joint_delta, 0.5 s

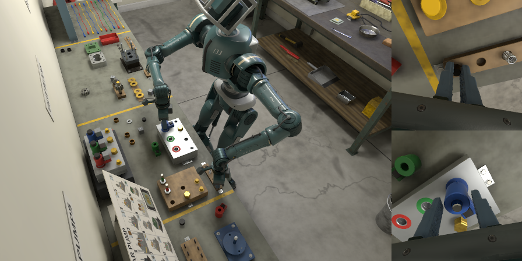R joints 78 -3 -85 77 -103 93 -81, 429 97 107, -1 0 -100, -35 -94 0, 45. L joints 104 91 -128 104 84 -68 -15, 333 488 29, -2 -1 -100, -50 -87 1, 11. Torso joints 441. Base. Camera 729 1041 1160, -30 -59 -75, -90 44 1

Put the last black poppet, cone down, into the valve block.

R512651538694531549484500 L536521571572507392596489 B500500500
